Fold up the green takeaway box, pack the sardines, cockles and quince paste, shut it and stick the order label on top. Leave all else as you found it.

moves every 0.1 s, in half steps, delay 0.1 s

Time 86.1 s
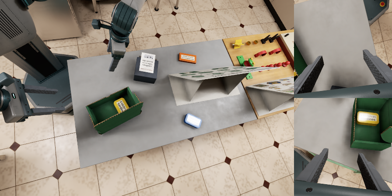C571 R430652291547585523544500410070e330615231 L476663346474596497487500599095e504625428

B452551472
B453552472
B455549473
B458546475
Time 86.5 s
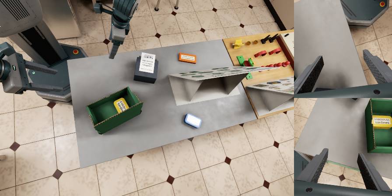C571 R426652312549585519537500407070e321615260 L476663363474596499495500600095e511626443

B462540478
B468534481
B475526486
B483518490
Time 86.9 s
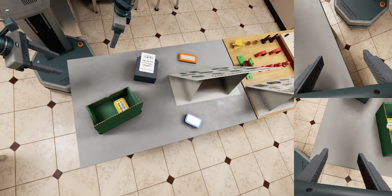C571 R424652330550585516531500405070e315616285 L477663378473596500501500600095e517626454

B492509495
B499505498
B505508499
B509516498
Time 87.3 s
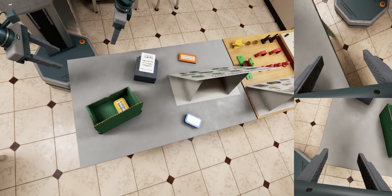C571 R424652335551585515529500404070e314616292 L477663382474596501503500600095e519626457

B513524496
B517532495
B521540494
B525546494
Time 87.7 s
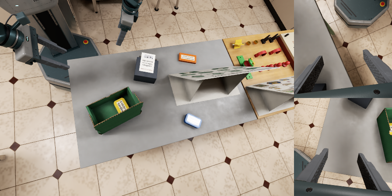C571 R433652335551585515528500404070e323616293 L487663381474596501504500600095e529626456

B528551492
B530555491
B532560491
B533563491
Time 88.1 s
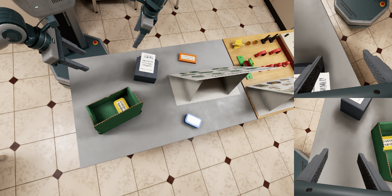C571 R454652334551585514526500403070e343616295 L509663379474596502506500600095e553626454

B535565490
B535565490
B535565490
B534564491
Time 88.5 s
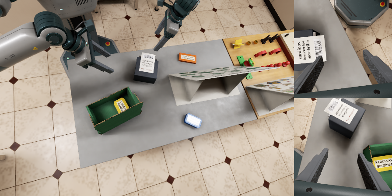C571 R481652333551585512523500403070e369615296 L537663376474596502509500600095e583626450

B534562491
B532559491
B530555491
B526550492
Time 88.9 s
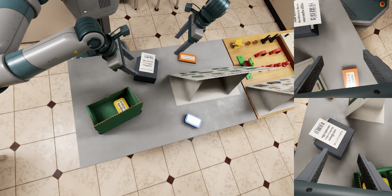C571 R507652331551585511521500402070e394615297 L564664373474596503512500599095e612626445

B523543494
B520537495
B517530496
B512523496
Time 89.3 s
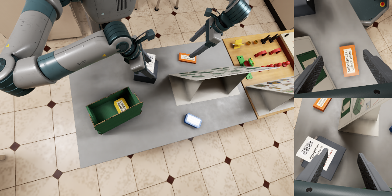C571 R526652329552585510519500402070e412615298 L584663370474596504514500599095e633625441

B507514497
B503507499
hold
hold
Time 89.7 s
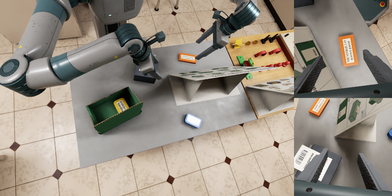C571 R532652328552585510518500402070e418615298 L591664369474596504515500599095e640625440

hold
hold
hold
hold
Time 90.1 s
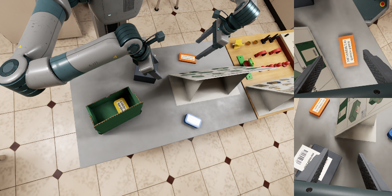C571 R532652328552585510518500402070e419615298 L591663369474596504514500599095e640626440

hold
R528504461508510509500
R558512423515520516504
R585516387520530525500
R597520373520534528503
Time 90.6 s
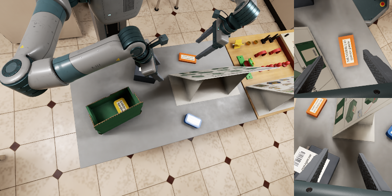C571 R535652324550586510515503401074e422615298 L590663369474596504514500599095e640626440

R601518368517538527500e634482514
R604516368511538524504
R606518372503540524500
R611520376497538521505
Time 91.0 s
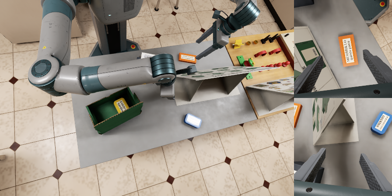C571 R551655305539591512496515401081e442614299 L591663369474596504514500599095e640625440

R615528382493538519500
R617534393488536515509
R617542407480536510500
R617550424475532506500
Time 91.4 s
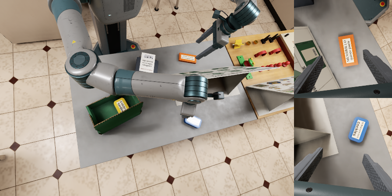C571 R568659287530595505476513404095e467611307 L591663369474596504514500599095e640625440

R600548441475528502500
R567534464481518500500
hold
hold
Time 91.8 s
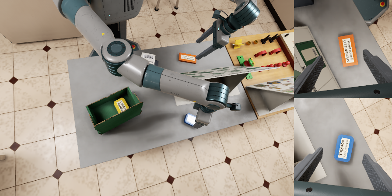C571 R584667277527596492462503408095e490613319 L591664369474596504514500599095e640625440

hold
hold
hold
R498534504e502516499
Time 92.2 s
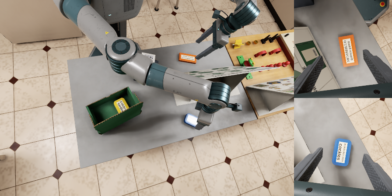C571 R586668275527596489460501408095e491614321 L590663369474596504515500599095e640625440

R496570505500502500496
R493598504
R493602504500502500495
R495594503
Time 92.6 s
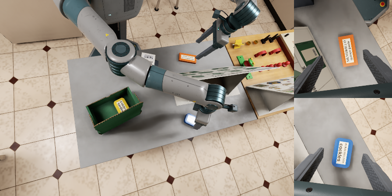C571 R586675276527596488460500409091e490617319 L591663369474596504514500599095e640625440

R496582505500502500493
R496560505
R497536502500500500460
R497516502499500498460
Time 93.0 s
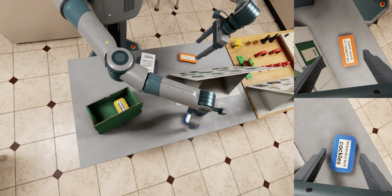C571 R586689276526596488459500409079e489625318 L591663369474596504514500599095e640625440

R497506502499500498460
R497506502500500500490
R497508502500500500490
R497508502500500500490
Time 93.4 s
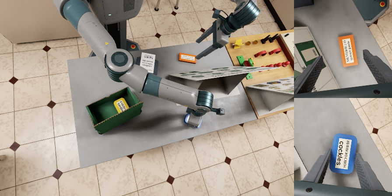C571 R586690276527596488459500409055e489626318 L591663369474596504514500599095e640625440

hold
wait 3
R494468502
R489430502
R471390502499502498500e472434482
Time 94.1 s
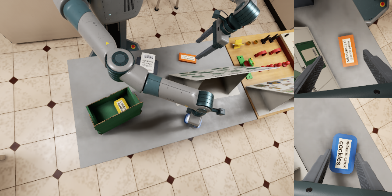C571 R586690276526596488458500409055e489626318 L591663369474596504514500599095e640625440

R447366505500506500500
R418362512500508500500
R397366520500512500500
R382376534502514499500e376422450
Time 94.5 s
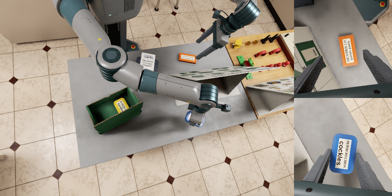C571 R580673276526595487456499410055e481615314 L591663369474596504514500599095e640625440

R374386551503516501500
R370400571503518501500
R369414588503520501500
R367432600501522502500e384446481
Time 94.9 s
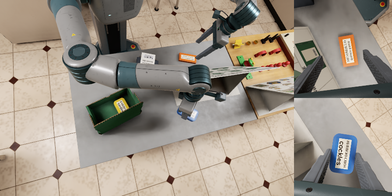C571 R563656282526595484450500414055e462604306 L591663369474596504514500599095e640625440

R367448608501524502500e388450488
R364468610502526503500e393458492
R359482610504526502500e395466495
R353498605504528502500
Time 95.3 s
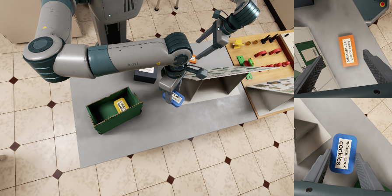C571 R543647297524595481439499420055e443595303 L591663369474596504514500599095e640626440

R348510596504528502500
R343524580503528501500
R338534562503528501500
R332544537501528502500
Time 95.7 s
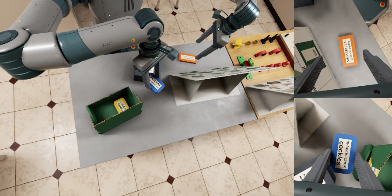C571 R522647312521595478429500430055e426592303 L591663369474596504514500599095e640626440

R330548515501528502500e359528509
R333554490502526503500e346538515
R336554469503524501500
R341556447503522501500
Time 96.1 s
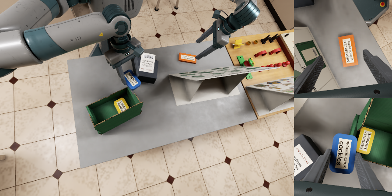C571 R497654316518595476419500441055e405596304 L591663369474596504514500599095e640626440

R353552428501520502500
R387546403501516502500
R430536381499512503500
R473526363e473532505
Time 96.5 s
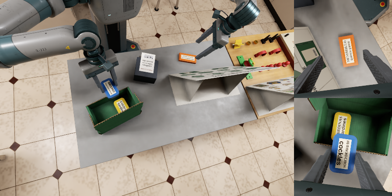C571 R475663306516596475414501449055e381605309 L590663369474596504514500599095e640626440

R504518360e509516492
R514510394e519510488
hold
hold
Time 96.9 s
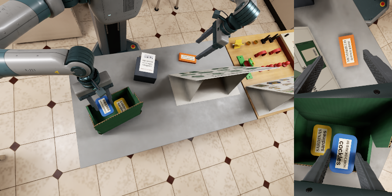C571 R472667286514596476412500452055e379610309 L591663368474596504514500599095e640626440

hold
hold
hold
R500498500
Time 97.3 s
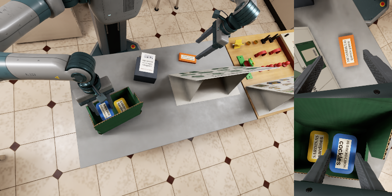C571 R473667283514596474412500452055e379610309 L590663369474596504514500599095e640626440

hold
R498518501
R500554500
R500590500
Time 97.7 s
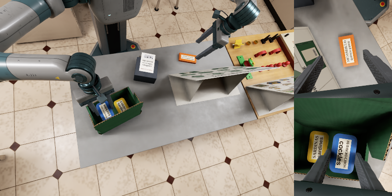C571 R473668283514596474412500452055e380610309 L591663369474596504514500599095e640626440

R499614498
R499612498499500498500e497550495
R498596501
R498566501
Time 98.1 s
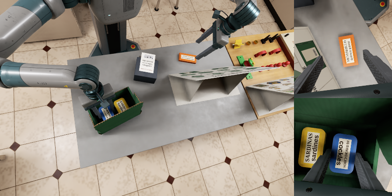C571 R473684282514596475412500452055e379617308 L590663368474596504514500599095e640626440

R499538503
R499516503500500500510
R499508503500500500508
hold
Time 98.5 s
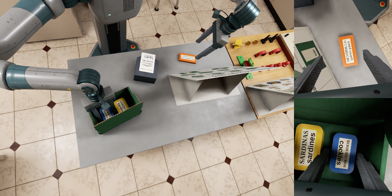C571 R473690283514596474412500452065e379621308 L590663369474596504514500599095e640625440

hold
hold
hold
R498498501
hold
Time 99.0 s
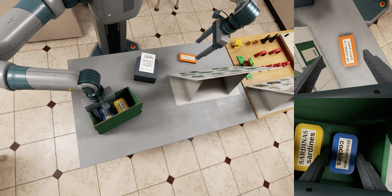C571 R473691282514596474412500452063e379621308 L591663369474596504514500599095e640626440

R500498500
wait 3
R497458507 L498540511500498500500
R491416513 L497580521499496498497
R483380522 L497616528
R473372536 L498622530499496498495
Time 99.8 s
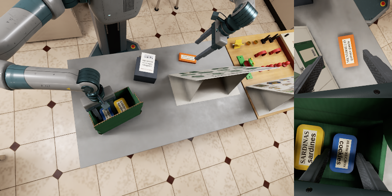C571 R473687283514596474412500452063e379619308 L590668369474596504514500599092e641627441

R451388554 L498616523500496500500
R436414567e445464537 L497600514500496500492
R444446557e454476532 L498570508
R462472538 L498540504500500500460
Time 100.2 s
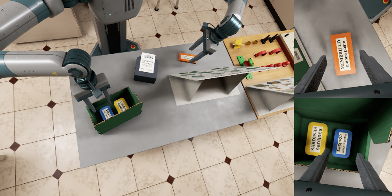C571 R468669289514595474412500452063e373612312 L590686373474597503512500599079e641635448

L499520503499500498460
L499512503500500500460
L499512503500500500490
L499512503500500500490
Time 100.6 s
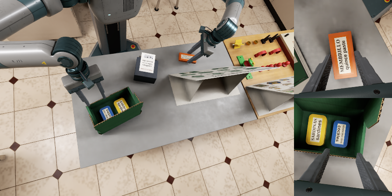C571 R463666294514595474412500452063e369611315 L590690373474597503511500599054e641636448

L499512503500500500490
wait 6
R503496501
hold
hold
hold
R492496491503478505500 L497474499
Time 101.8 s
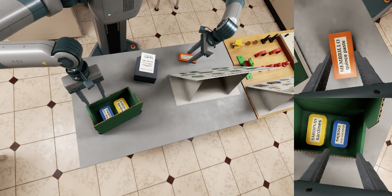C571 R463666294514596474412500452063e369610314 L590690373474597503511500599054e641636448

R480494480507456507500 L492440495500496500500e501474487
R471490469511436510500 L470408474498484501500e499462461
R463488467513426509500e483508511 L444392453499468498500e495454432
R461490468512424504500 L416398427500452500500e488456399
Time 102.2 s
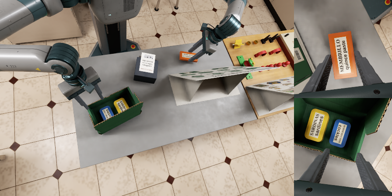C571 R461665290515597481424499435063e367611316 L588682371474597502507500600054e641634447

R463492467513422501503 L401410411500440500500
R463492467512422497500 L390422404500432500500
R463490467512422493500 L384430403498428501500
R463490467510422486500 L383440408498426501500
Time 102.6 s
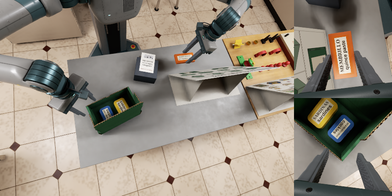C571 R455664285519598495456504410066e364614317 L574669358476597494477500597054e639627431

R461492468510424482500e489518505 L384448414498424501500
R461492465508426476500e490518504 L386456421499424503500
R462492462505426471500e490516506 L388464427499424503500
R460494459500428467503 L386472432498424501500e432448385
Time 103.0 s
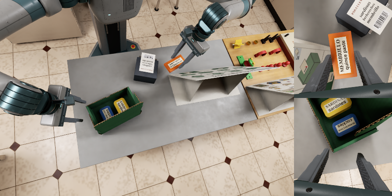C571 R449663280527596510496512401066e362616319 L557661345480597485441500581054e632620412

R460494455495432463504 L387480437498424501500
R459494450492434458500 L385486442498424501500
R462496448489440457500 L383492446498424501500
R473496460490456466500 L383500449498424501500
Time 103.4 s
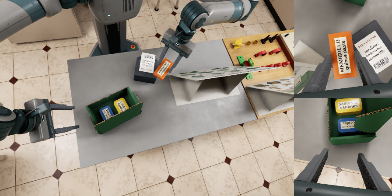C571 R443662273540589522533508406070e360619320 L539658335487597478414500552054e621612394

R485498476492474479500 L378504449498424501500
L375510451498424501500
L369514453498424501500
L363518452498424501500
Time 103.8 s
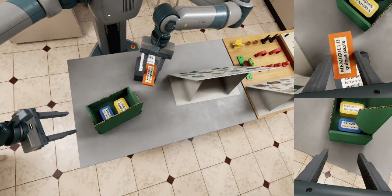C571 R440662268547585525548500412070e360622319 L521659327497597475401501514054e604605377

R499498503 L359520449498424501500
L356522444498424501500e325480414
L361524437498428501500
L390522416496442500500
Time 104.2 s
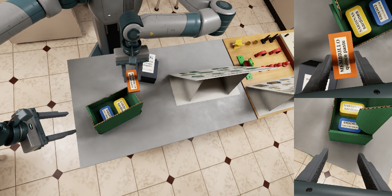C571 R440662268547585525548500412070e360622320 L500663318507597476403501475054e579602361

L430518393496458500500
L477514373497474502500
L509510369
L521506399
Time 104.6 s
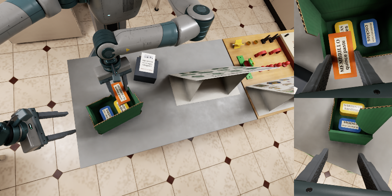C571 R440662268547585525548500412070e360622319 L488666302513597478412501453054e558602354

hold
hold
hold
hold
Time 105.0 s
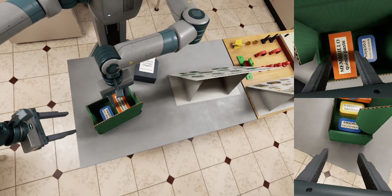C571 R440662268547585525548500412070e360622320 L490667292512597478412500452054e555605352

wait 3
L502496503
hold
L503496505
hold
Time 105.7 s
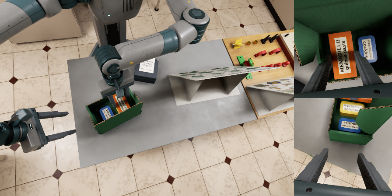C571 R440662268547585525548500412070e360622320 L491667292512597477412500452054e555605352

L502496503
hold
hold
L501528502
L501556502
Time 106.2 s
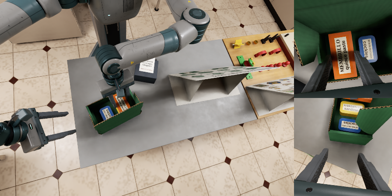C571 R440662268547585525548500412070e360622320 L491667292512597477412500452054e555605352

L501582502e499546491
L501586502
L501574502
L499558503
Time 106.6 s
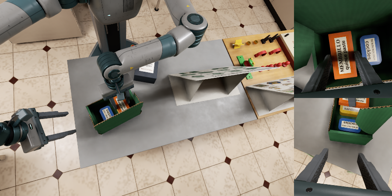C571 R440662268547585525548500412070e360622320 L491677292512597477412500452054e556610351

L499538503
L499520503500500500510
L500506504500500500509
hold
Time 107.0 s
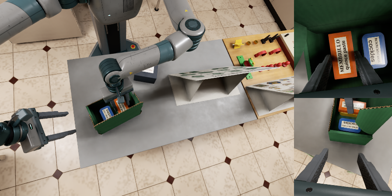C571 R440662268547585525548500412070e360622320 L491684292512597477412500452064e556615351

hold
L501498502
hold
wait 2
R536506470502502496500 L496456512
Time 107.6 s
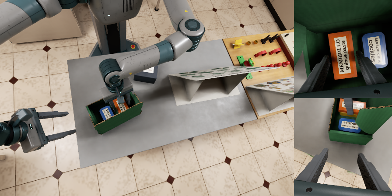C571 R440662268547585525548500412070e360622320 L491685292512597478412500452063e556615351

R571516441506504491491 L491416527
R604524413509506487500 L484392553
R620528405512506485488 L483394574499504498500e504428514
R629530412515506483500 L481402571494520494500
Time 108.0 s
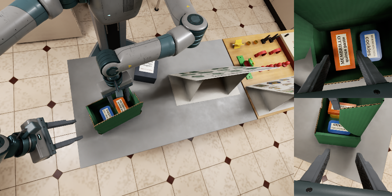C571 R450665260551582527546501411050e368623314 L489674296512597477412500452063e556610352

R636534426520506483483 L484404553490536488500
R639546462527504483500 L486406519485552484500
R639556500534502486467e641548458 L489406490483560480500
R630568541537500488500e609558471 L490404469482566478500
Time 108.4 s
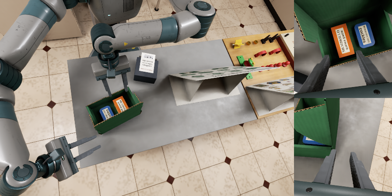C571 R469670249558573535545508411019e390627303 L487660303513594470405503469063e557599354

R614570568535498492500e576560482 L489400457481568477503
R579554561526498496500 L489396448478568476500
R544530540515498498500 L486392445478568476500
L487390442478568476500
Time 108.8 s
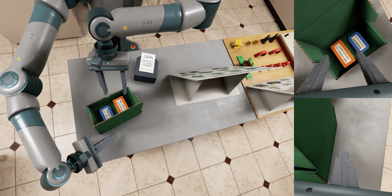C571 R486680257560564548546521414000e404635300 L485645296510589456401513503066e557591357

L488390439479568478500
R503500505 L488392436476568477500e508468516
L491396433476566477500e510474515
L492402432474566478500e510480512
